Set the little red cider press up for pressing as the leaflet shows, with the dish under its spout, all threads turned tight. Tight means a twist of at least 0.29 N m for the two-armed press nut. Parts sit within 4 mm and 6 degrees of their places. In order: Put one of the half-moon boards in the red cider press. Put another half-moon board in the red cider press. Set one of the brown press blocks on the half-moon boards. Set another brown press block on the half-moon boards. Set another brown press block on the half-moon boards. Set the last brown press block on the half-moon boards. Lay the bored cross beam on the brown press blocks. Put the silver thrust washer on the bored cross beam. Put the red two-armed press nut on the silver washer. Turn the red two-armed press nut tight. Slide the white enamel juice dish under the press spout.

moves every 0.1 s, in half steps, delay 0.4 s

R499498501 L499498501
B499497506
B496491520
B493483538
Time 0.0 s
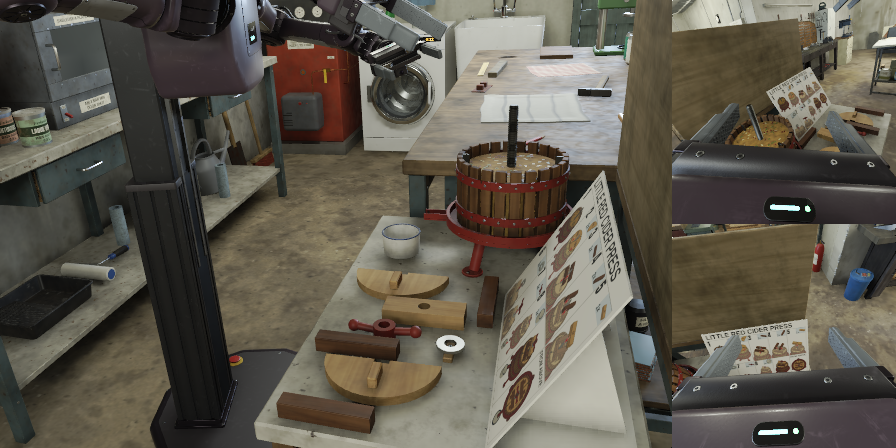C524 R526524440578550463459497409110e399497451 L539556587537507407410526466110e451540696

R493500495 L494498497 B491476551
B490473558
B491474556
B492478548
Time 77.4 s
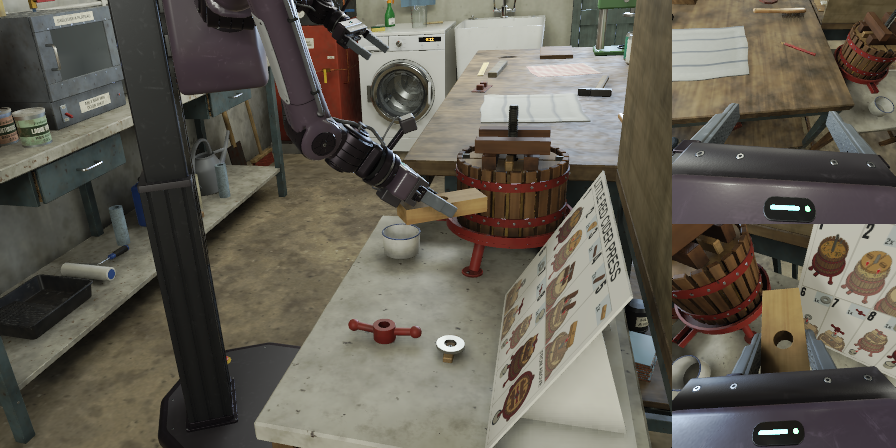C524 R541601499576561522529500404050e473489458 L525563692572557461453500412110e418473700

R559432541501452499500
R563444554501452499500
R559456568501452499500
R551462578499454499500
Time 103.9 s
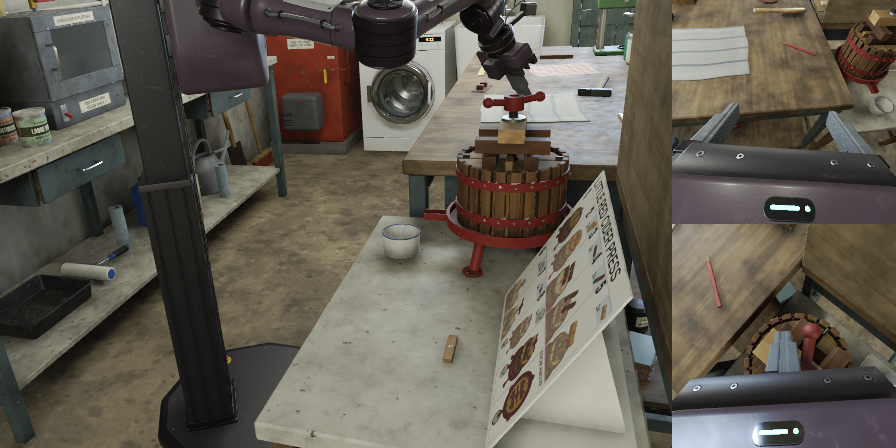C524 R594573562549584524545500411000e515526487 L525563693572557461453500412110e417473700

R448502442
R433502459
R424504488
R427502518
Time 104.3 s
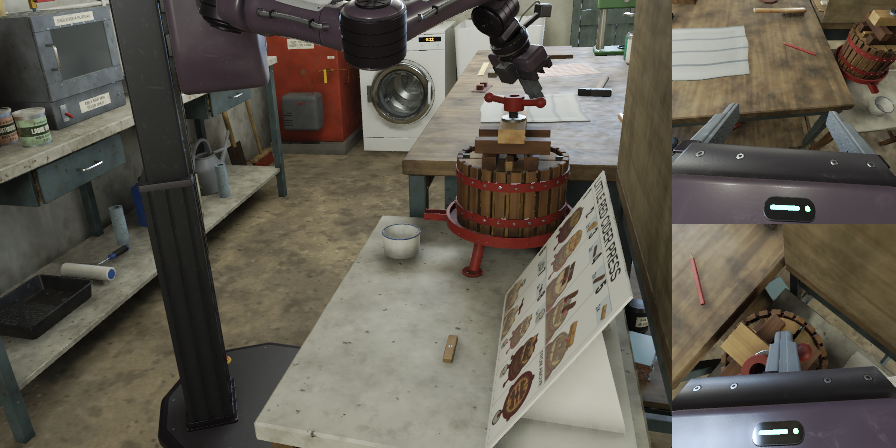C524 R595573549549584525545500411000e510525481 L525564693572557461453500412110e417473700

R438502545
R453504561
R482500576
R513498574
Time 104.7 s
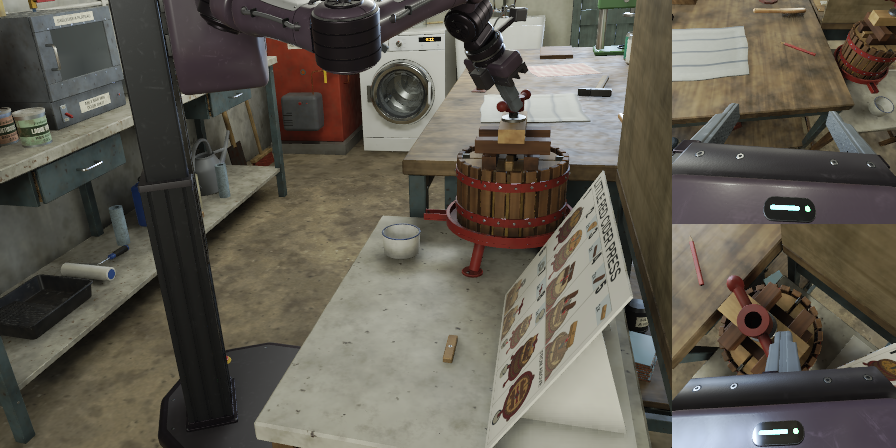C524 R581573544550583525545500411000e500524470 L525563692572557461453500412110e417473700

R542498564
R561498547
R571498516
R571498486
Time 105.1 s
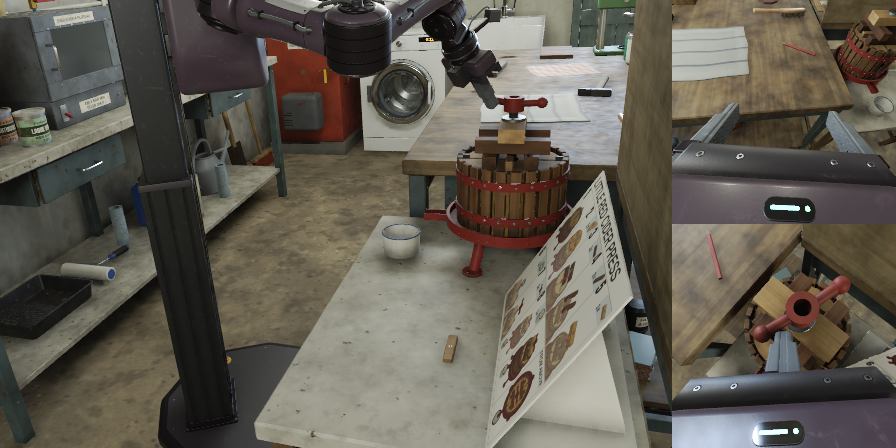C524 R574574557549584524545500411000e505526474 L525563692572557461453500412110e418473700

R562498458
R548498440
R522498426
R495500420
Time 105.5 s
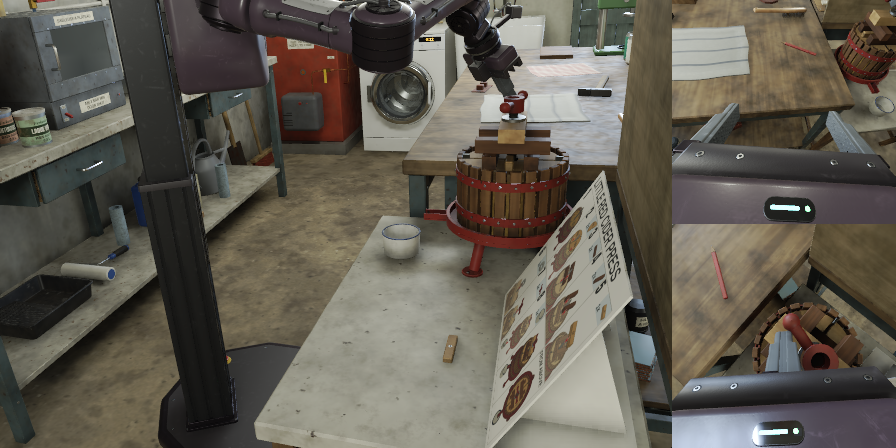C524 R588574564548584524545499411000e514528486 L525564693572557461453500412110e417473700

R464502427
R442502442
R430502464
R422504495
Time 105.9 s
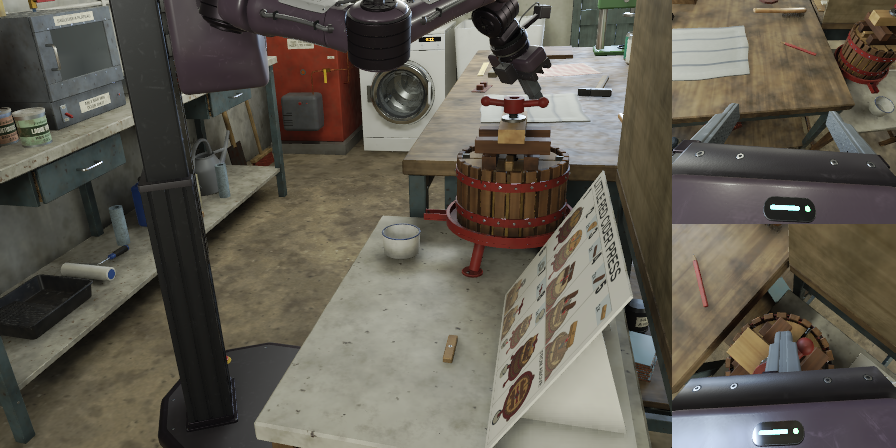C524 R596574552549584525545500411000e512526483 L525564693572557461453500412110e417473700

R429502526
R440502547e508498506
R463502566
R489500577
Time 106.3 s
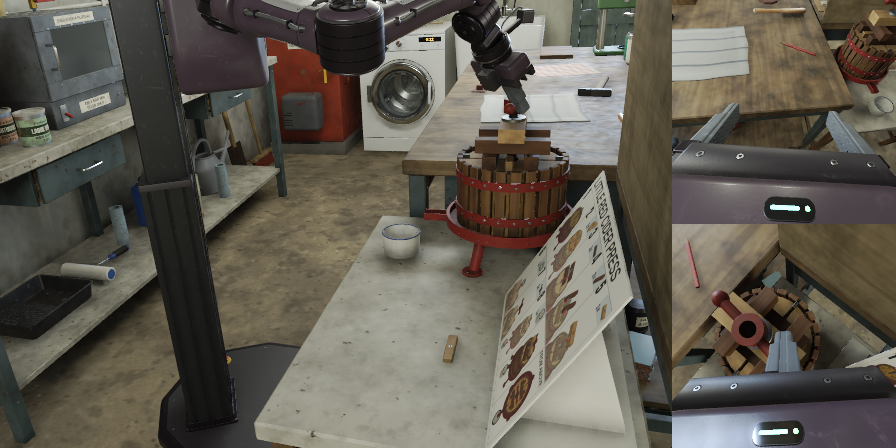C524 R584574543549584525545500411000e502525471 L525563692572557461453500412110e417473700

R519498575
R545498562
R565496539
R572498513
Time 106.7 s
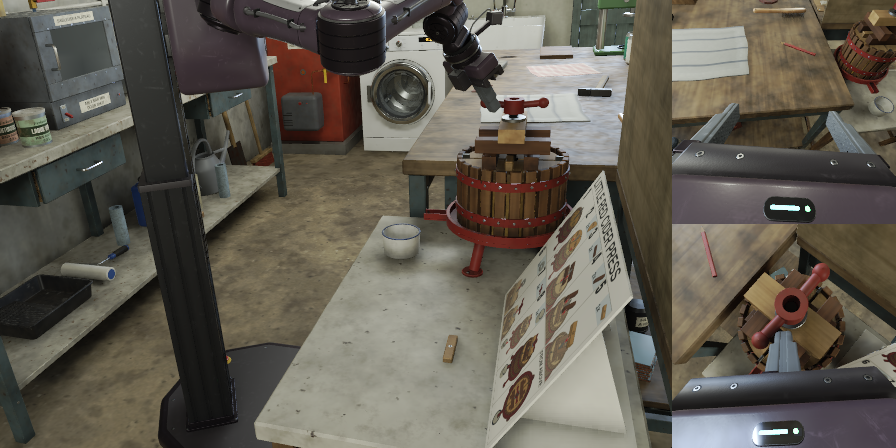C524 R574575554549584524545499411000e502525472 L525563692572557461453500412110e418473700

R570498482
R562498455
R543498434
R518500424
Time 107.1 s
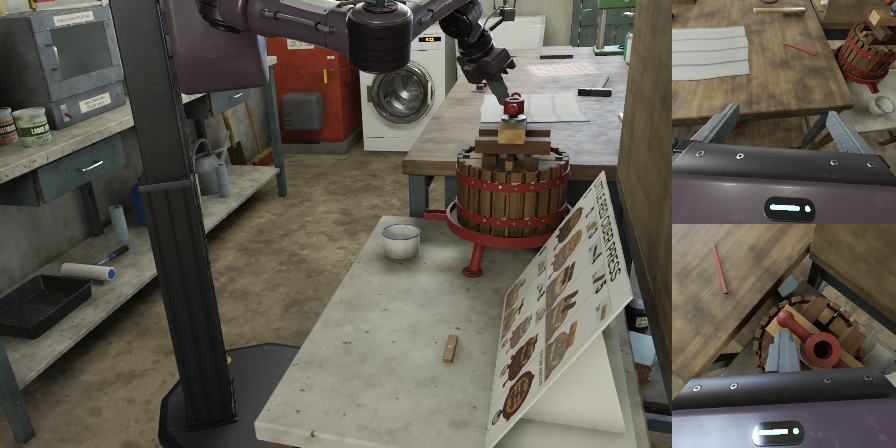C524 R585575565548584524545500411000e513527484 L525564693572557461453500412110e418473700

R487500423
R461500430
R439502447
R428504465
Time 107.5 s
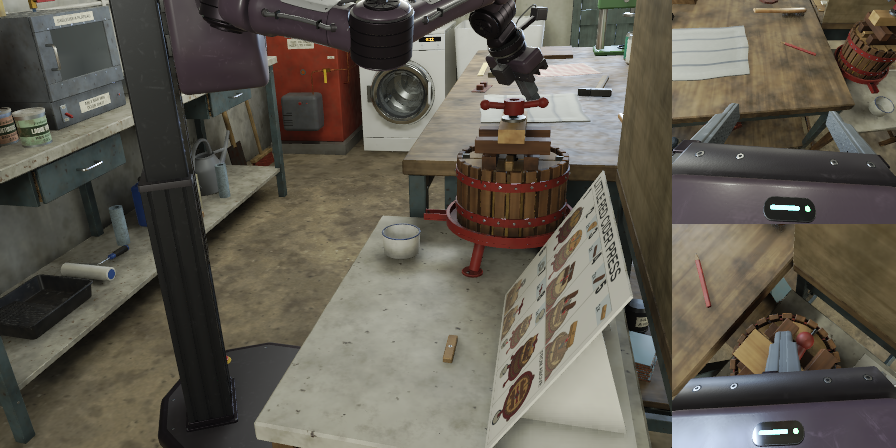C524 R596575555548584525545500411000e513526485 L525564693572557461453500412110e417473700

R424504499
R429502526
R446502536
R466502534
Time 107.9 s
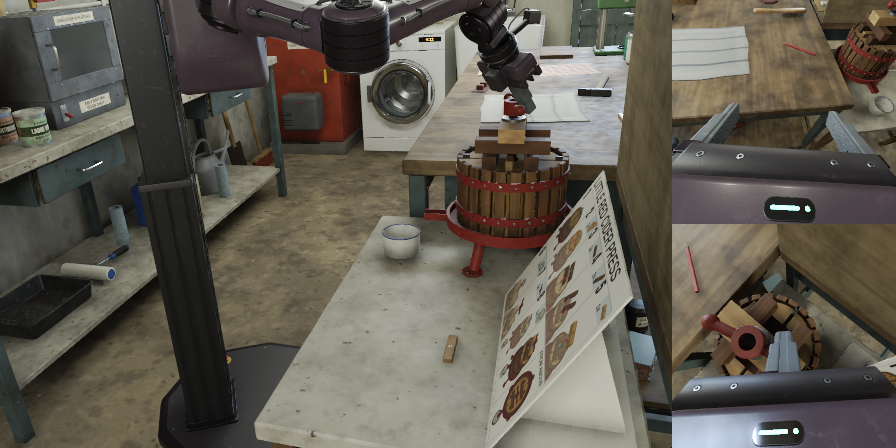C524 R587575543549583525545500411000e504525473 L525563693572557461453500412110e417473700

R483500523
hold
hold
hold
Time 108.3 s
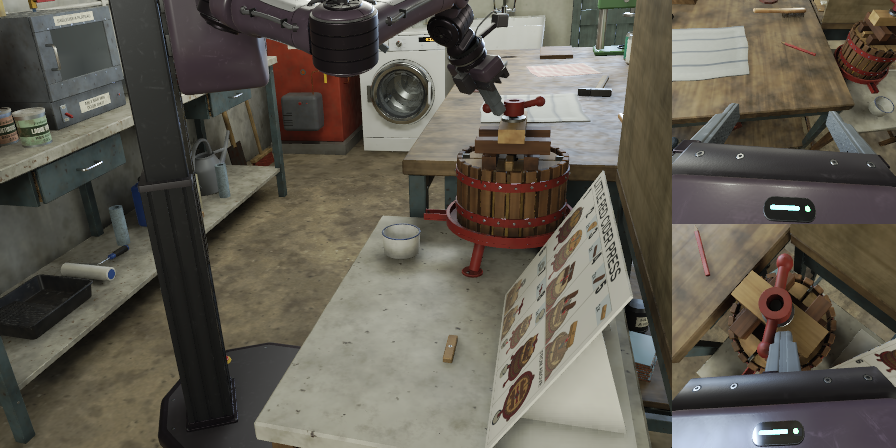C524 R575575548549584525545500411000e500525469 L525563692572557461453500412110e418473700

hold
hold
R499496501
hold
hold
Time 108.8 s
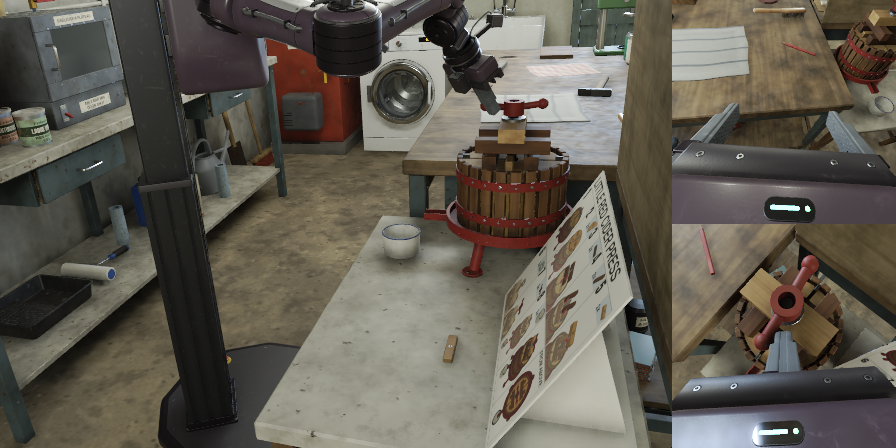C524 R574576550549584524545500411000e501525471 L525563692572557461453500412110e418473700

hold
R496498517
R498498537
R507498553
R521498562
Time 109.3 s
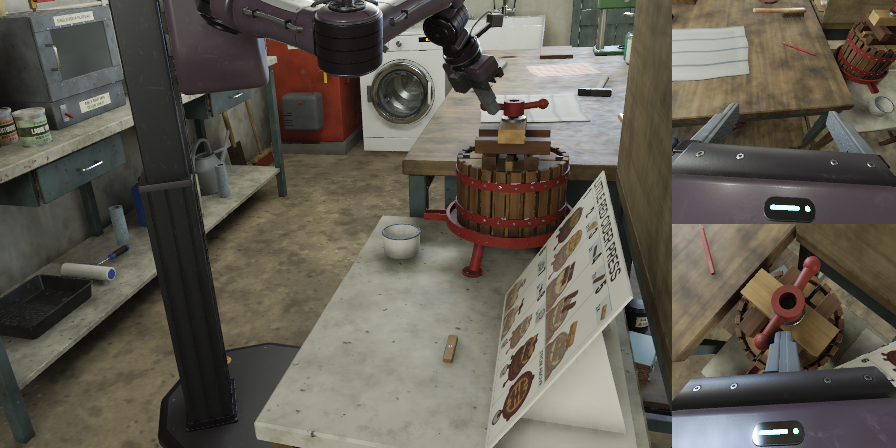C524 R574576550549584524545500411000e501526471 L525563692572557461453500412110e417473700

R541498554
R559500538
R569500510
R570500485
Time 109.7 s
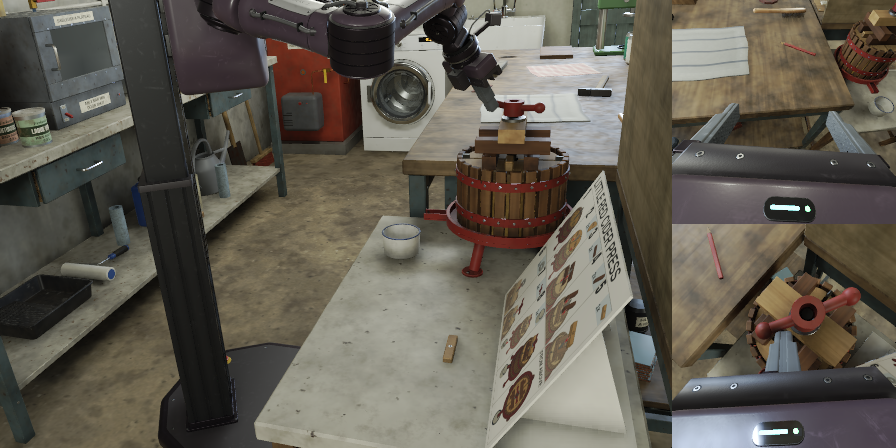C524 R575576559549584525545500411000e506527476 L525563692572557461453500412110e417473700

R561498460
R544498441
R519500426
R497500422
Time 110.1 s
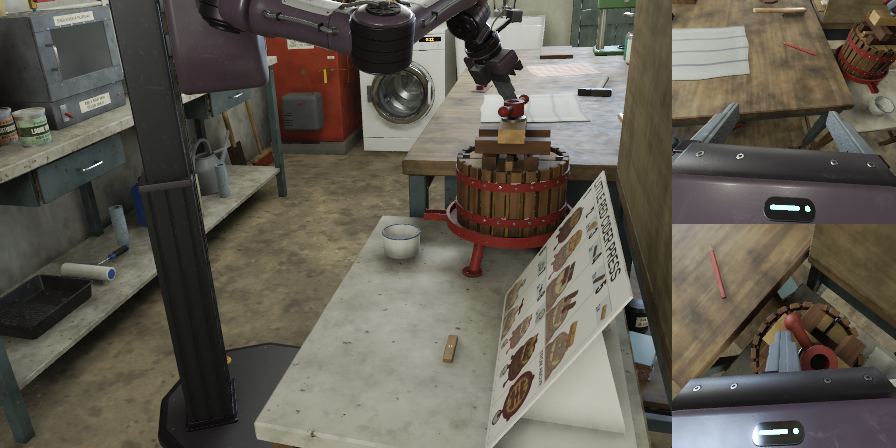C524 R589576565548584524545500411000e514528486 L525564693572557461453500412110e417473700

R470500428
R446502444
R434502463
R426504486
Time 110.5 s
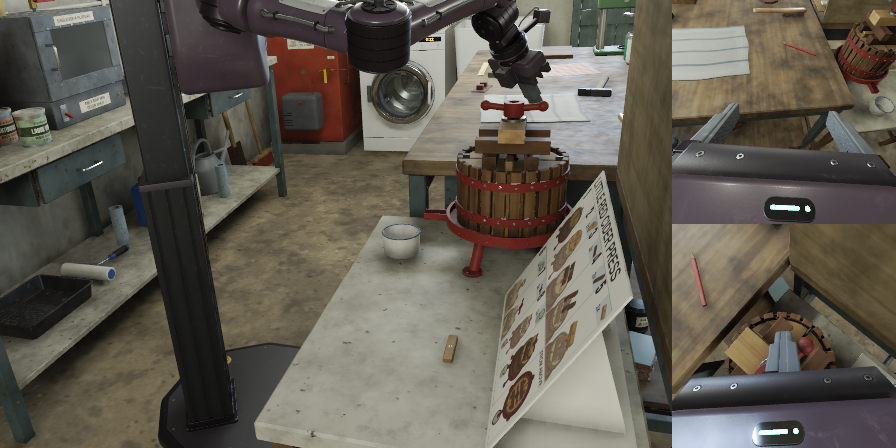C524 R596576552549584525545500411000e512527483 L525564693572557461453500412110e417473700

R427502515e481492482
R434502541e500496500
R451502556
R472500571
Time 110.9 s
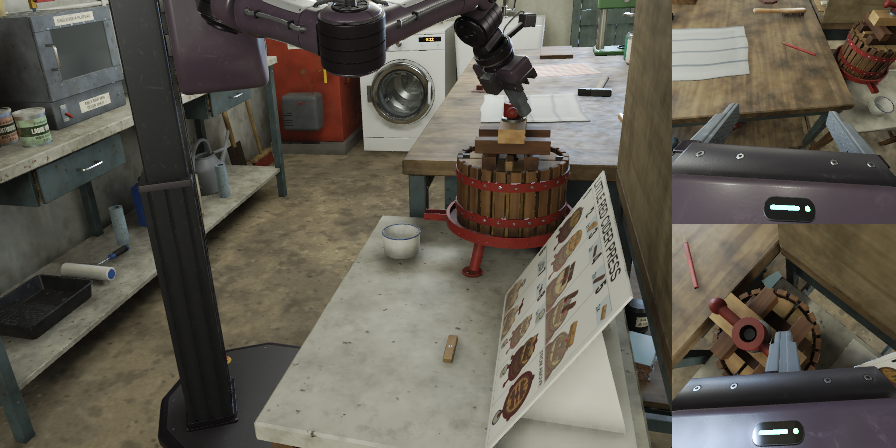C524 R585576543549584525545500411000e502526472 L525563692572557461453500412110e417473700

R501500575
R525500572
R542498559
R553496544
